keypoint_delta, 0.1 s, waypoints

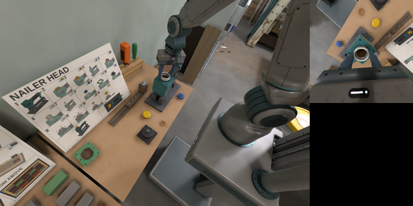R 123 437 503, 0 100 0, -97 0 -23, 48. Base. Camera 650, 13 79 59, 99 -16 0

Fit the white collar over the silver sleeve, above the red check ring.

R500505501495500497505500498 B500500500
